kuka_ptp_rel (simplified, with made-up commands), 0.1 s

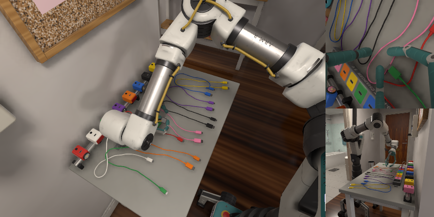R joints 115 12 -124 110 104 -102 5, 499 -172 73, -8 -72 -69, 8 69 -72, 30, tips 0 -22 200, 18 10 200, -18 11 199. Torso joints 276. Base. Camera 277 201 681, 32 -53 -79, -88 -47 -4

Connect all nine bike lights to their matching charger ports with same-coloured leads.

PTP_REL {A1 -0.24, A2 -0.16, A3 -0.08, A4 -0.44, A5 -0.18, A6 0.04, A7 -0.20}
GRIP(28.1)
SET_thumb({thumb_x 0.0, thumb_y 1.5, thumb_z 0.0})
SET_index({index_x -1.5, index_y -1.1, index_z 0.0})
SET_middle({middle_x 1.5, middle_y -1.0, middle_z -0.4})
